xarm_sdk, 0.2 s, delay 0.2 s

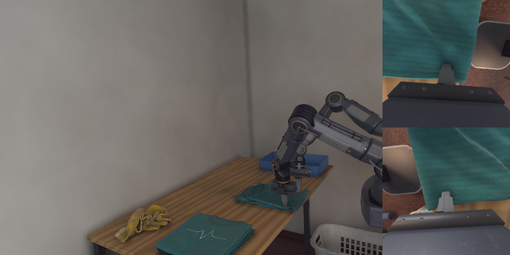R 498 -116 785, 0 17 -99, 100 -1 0, 0. L 495 87 784, 0 -17 -99, -100 0 0, 0. Base. Camera -3 1445 1404, 60 -79 -15, -80 -60 -8
right.set_servo_cartesian([497.7, -116.2, 784.8, 179.9, -9.8, 89.7])
right.set_gripper_position(0)
left.set_servo_cartesian([495.3, 87.0, 783.5, -179.9, -9.7, -90.1])
left.set_gripper_position(0)
base.move(0.0, 0.0, 0.0)

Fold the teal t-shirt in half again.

right.set_servo_cartesian([499.2, -116.2, 783.3, 180.1, -9.8, 89.6])
right.set_gripper_position(1)
left.set_servo_cartesian([496.9, 87.0, 782.0, -180.1, -9.7, -90.1])
left.set_gripper_position(2)
base.move(-20.4, 0.0, 0.0)
